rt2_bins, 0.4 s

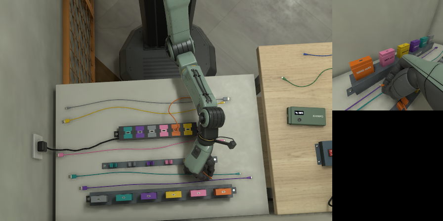R 694 110 870, 45 34 -82, 60 -80 0, 0, tips 19 44 148, 23 62 150, 8 54 76, -17 61 113. Base. Camera 718 -51 2269, -20 1 -98, 5 100 0

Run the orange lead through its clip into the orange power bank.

0 129 133 128 128 128 125 255 128 128 128 128 128 128 128 128 128 128 128 128 128 128 128
